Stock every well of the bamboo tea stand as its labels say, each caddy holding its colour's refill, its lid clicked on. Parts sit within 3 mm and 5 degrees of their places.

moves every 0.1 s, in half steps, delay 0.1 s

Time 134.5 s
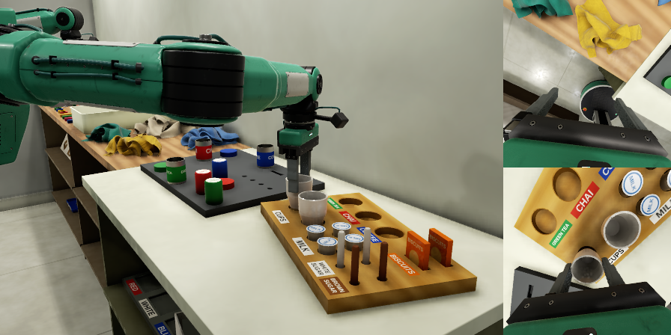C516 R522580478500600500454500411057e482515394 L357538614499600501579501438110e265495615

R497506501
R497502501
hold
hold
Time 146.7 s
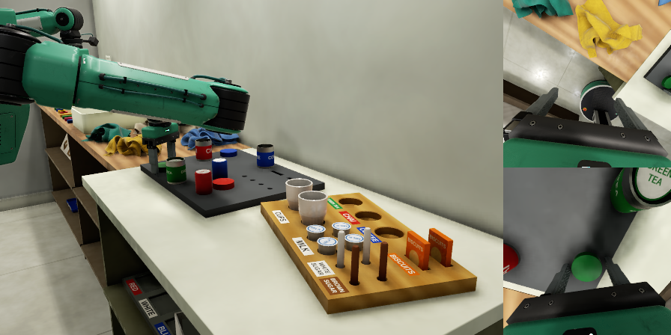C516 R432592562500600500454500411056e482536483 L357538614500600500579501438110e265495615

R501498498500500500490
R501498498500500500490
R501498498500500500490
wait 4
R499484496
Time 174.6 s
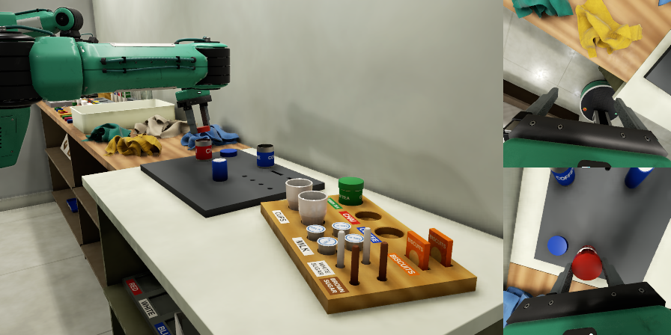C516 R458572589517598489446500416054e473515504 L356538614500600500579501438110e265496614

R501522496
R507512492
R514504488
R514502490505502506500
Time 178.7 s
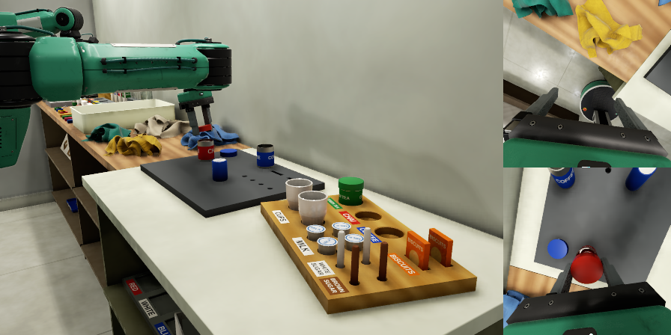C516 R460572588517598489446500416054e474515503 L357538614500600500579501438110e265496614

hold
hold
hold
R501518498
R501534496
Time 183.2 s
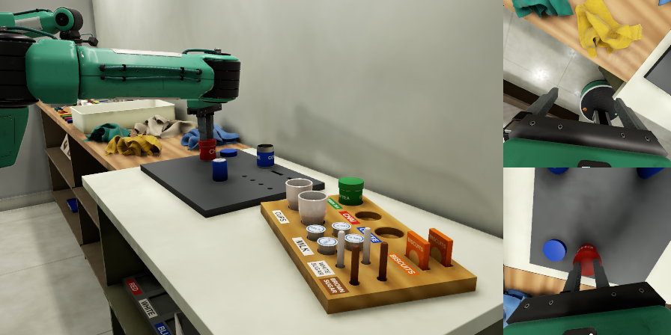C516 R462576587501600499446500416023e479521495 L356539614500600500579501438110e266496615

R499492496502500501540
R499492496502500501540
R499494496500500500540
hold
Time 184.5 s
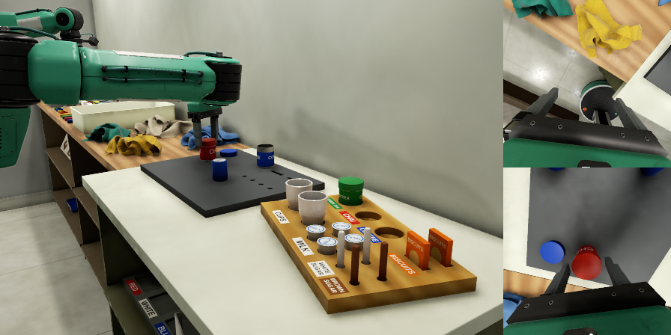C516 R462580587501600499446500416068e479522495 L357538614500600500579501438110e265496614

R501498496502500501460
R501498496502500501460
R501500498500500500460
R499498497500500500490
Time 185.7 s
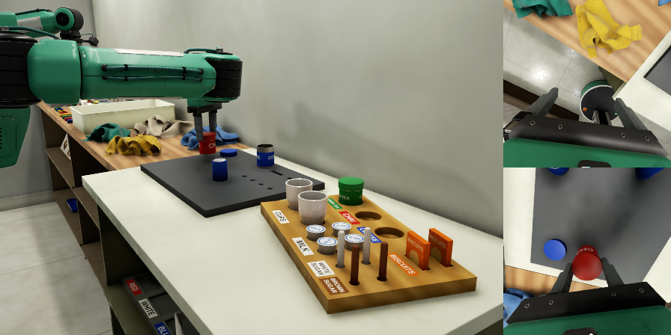C516 R462575587501600500446500416054e479520495 L357538614500600500579501438110e265496614

hold
R499498497
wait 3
R501484496
R506468489
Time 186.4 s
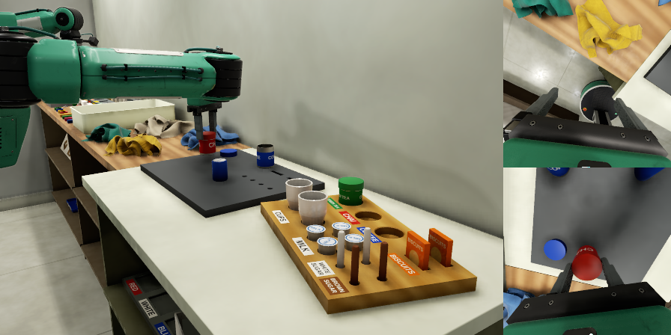C516 R462575587501600499446500416054e479520495 L357538614500600500579501438110e265496614

R520450469
R538444447
R555450427
R562468417
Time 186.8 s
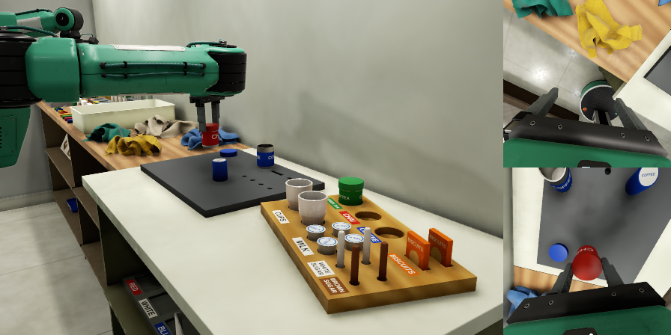C516 R467566581501600500446500416054e483516489 L356539614500600500579501438110e265496614

R566480412
R566488410
R566494410
R566498410
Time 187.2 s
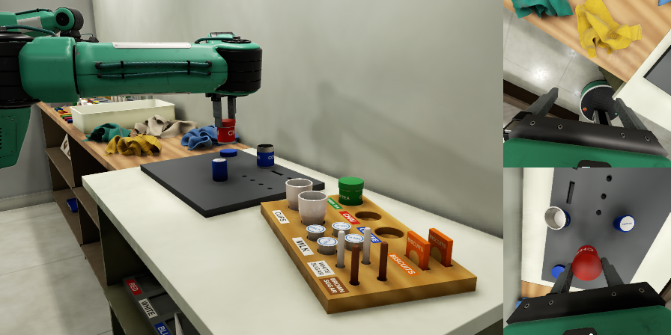C516 R480561563500600500446500416054e490514471 L357538614500600500579501438110e265496614

R566498410
R566498410e511494413
R566500410
R566498410
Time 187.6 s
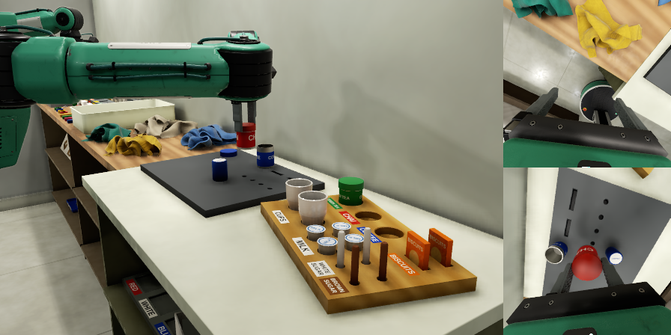C516 R495561544500600500446500416054e494514451 L357538614500600500579501438110e265496614

R566498412
R566498412
R564498409
R564498409
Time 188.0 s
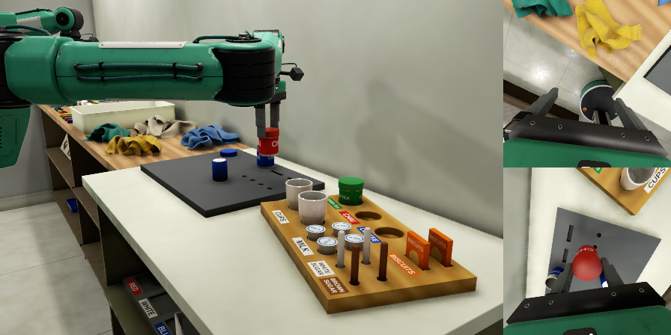C516 R509561526500600500446500416054e494514434 L357538614500600500579501438110e265496615

R566498412
R566498412
R566498412
R564498411
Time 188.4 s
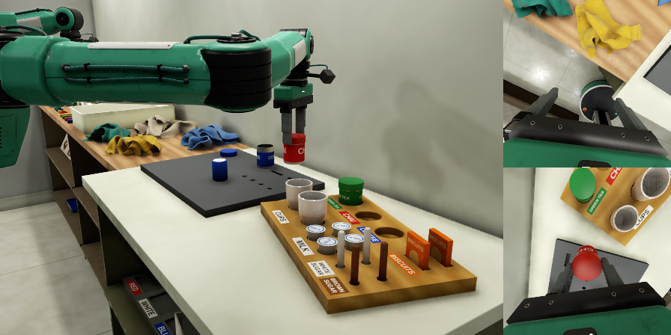C516 R524561507500600500446500416054e491514419 L357538614499600500579501438110e265496614

R564498411
R566498410e489490461
R566500412
R563502413
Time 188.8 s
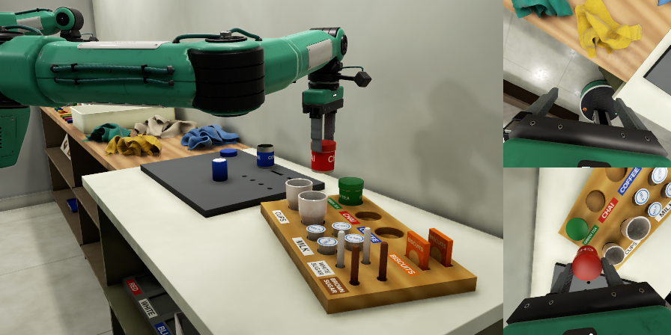C516 R538562488500600500446500416054e488513409 L357538614499600500579501438110e265496615

R563510413
R560518416
R545534437
R530546459
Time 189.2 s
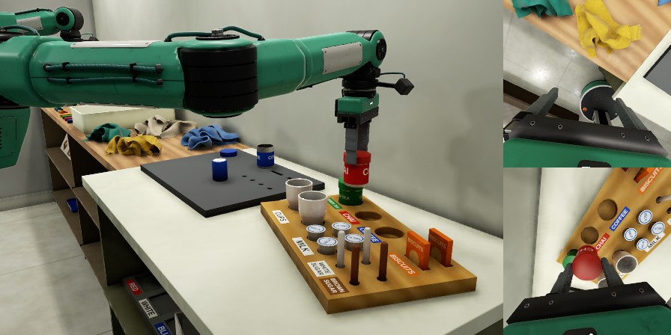C516 R552564469500600500446500416054e486513403 L357538614499600501579501438110e265496615

R512544481
R502534494
R496518501
hold
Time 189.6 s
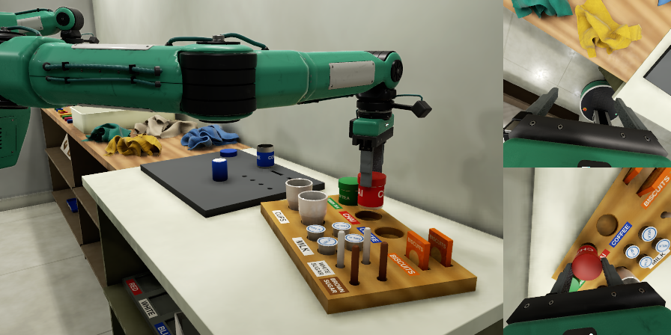C516 R557574464500600499446500416054e486515403 L357538614499600501579501438110e266496615

hold
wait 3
R496494501
R495494503
hold
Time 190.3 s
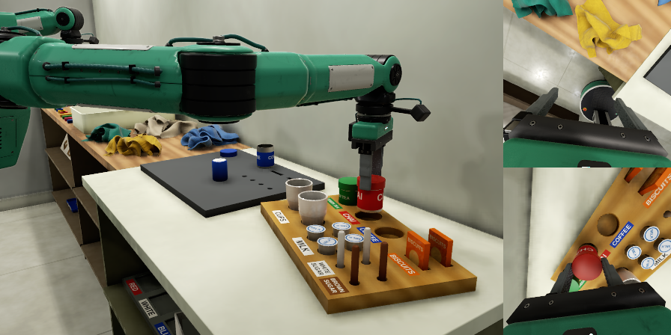C516 R556574464500600499446500416054e486515403 L357538614499600501579501438110e266496615

hold
hold
R496508499
R495518496
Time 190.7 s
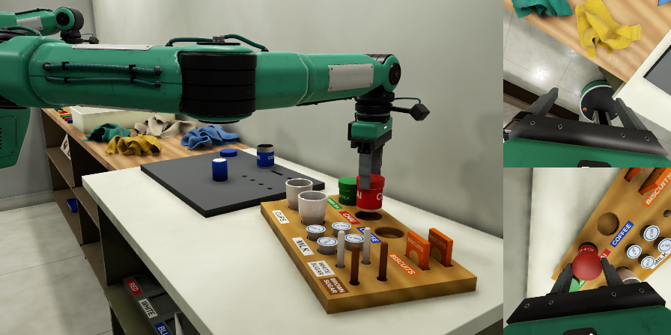C516 R556574464500600499446500416054e486515403 L357538614499600501579501438110e266496615

R495520496
R498518499501500498500
R498518499
R498520499
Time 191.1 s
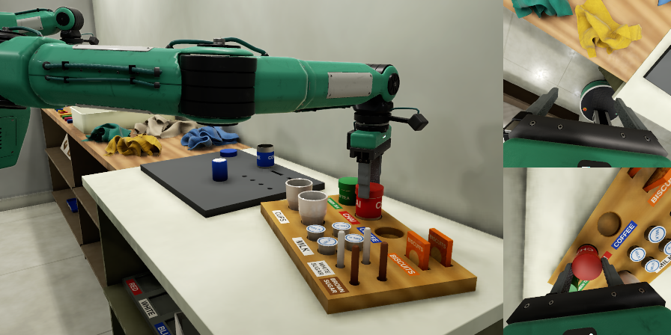C516 R556579464501600500446500416054e485516402 L357538614499600501579501438110e266496615

R498512499
R498504499
hold
hold
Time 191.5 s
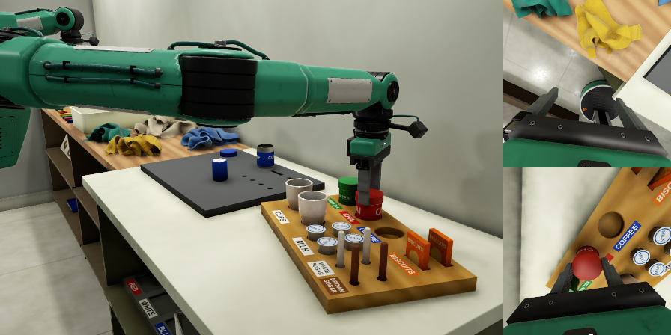C516 R556582464501600500446500416054e486516403 L357538614499600501579501438110e266496615

R497498501500500500510
hold
hold
R496496499
R496494499
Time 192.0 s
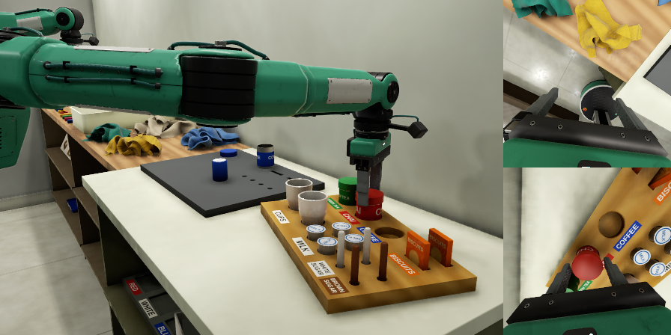C516 R556582464501600500446500416064e486517403 L357538614499600501579501438110e266496615

R496480501
R492466506
R472450521
R449444541
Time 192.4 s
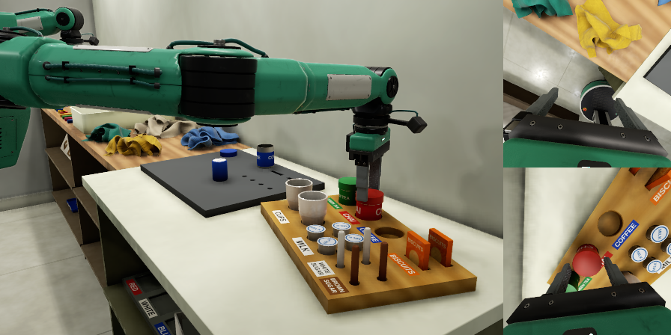C516 R555579465501600500446500416064e485516402 L357538614499600501579501438110e266496615

R429458559
R417478570500500500491
R413494575e507496513
R413498575
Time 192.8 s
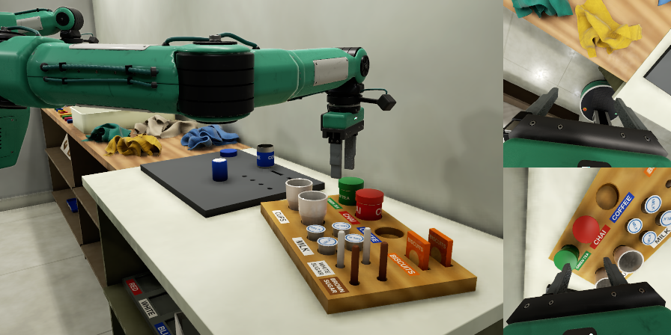C516 R542571476501600500446500416055e485515401 L357538614499600501579501438110e266496615

R413498575
R411498575
R411498577
R413498575
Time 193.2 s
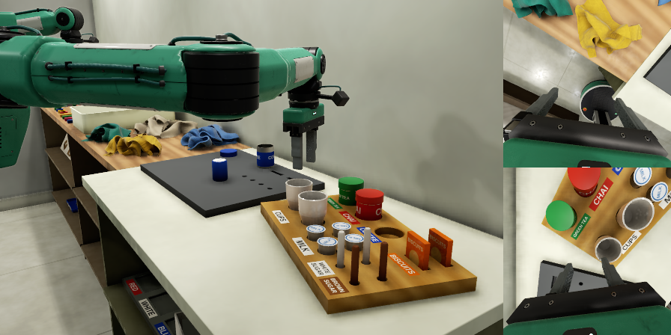C516 R524571492501600499446500416055e487515406 L357538614499600500579501438110e266496615

R413498575e517504552
R413498575e517502558
R413496577e517504564
R411498575e516504568
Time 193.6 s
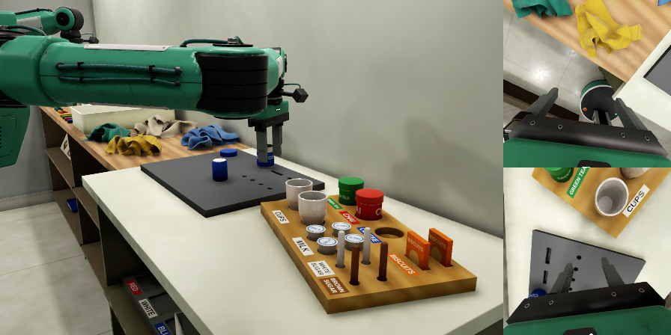C516 R505571508501600500446500416055e490516416 L357538614499600500579501438110e266496615

R411500575501500503500
R413504575
R419508571
R425514564
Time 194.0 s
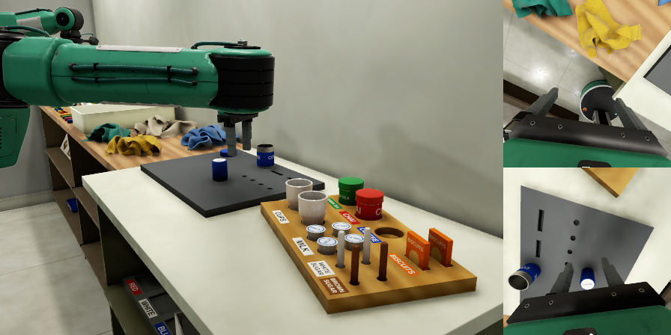C516 R487571525500600500446500416055e493517432 L357538614499600501579501438110e266496615

R446518546
R469520526
R487512508
hold
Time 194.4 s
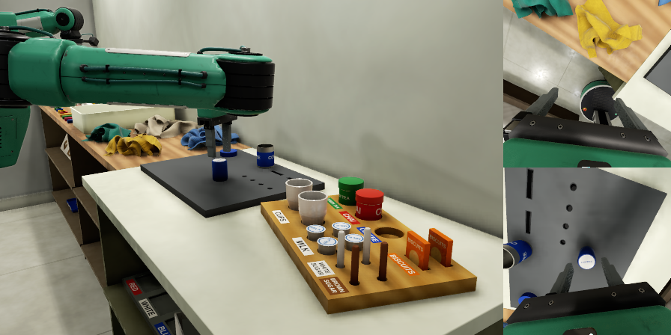C516 R475575535500600500446500416055e494520444 L357538614499600500579501438110e265496615

hold
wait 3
R501498498
R501500496
hold
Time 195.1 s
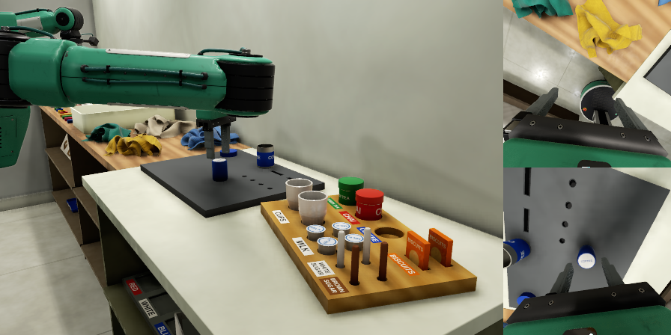C516 R475576535500600500446500416055e494520444 L357538614499600500579501438110e265496614

hold
hold
R500504500
R501512498
R501520498
